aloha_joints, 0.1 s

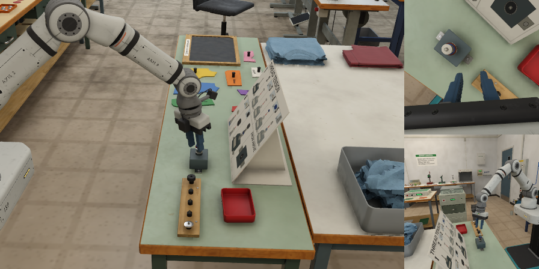R joints -21 44 86 3 41 -27, 663 245 115, 14 9 -99, 71 -70 3, 30. Torso joints 514. Base. Camera 682 -992 877, 0 86 -50, 100 2 3
[-0.374, 0.772, 1.495, 0.057, 0.710, -0.466, 0.27, 0.514, 0.000, 0.000, 0.000]

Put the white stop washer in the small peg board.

[-0.414, 0.749, 1.497, 0.063, 0.643, -0.301, 0.27, 0.514, 0.000, 0.000, 0.000]
